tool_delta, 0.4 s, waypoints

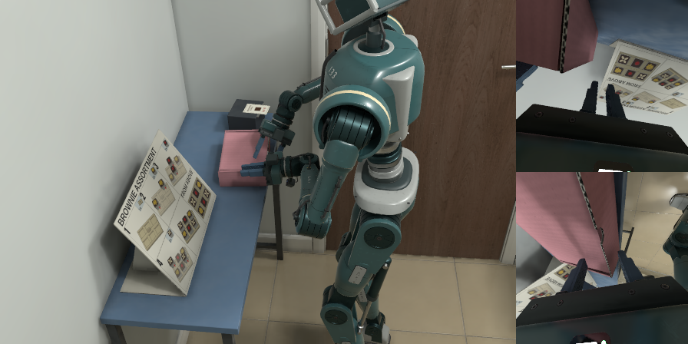R -55 1206 1590, -46 78 -42, 88 48 -5, 57. L -118 1174 1491, -98 13 13, -12 3 -99, 16. Base. Camera 1273, -4 62 78, 100 6 0

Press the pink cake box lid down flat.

R512476509 B500500500
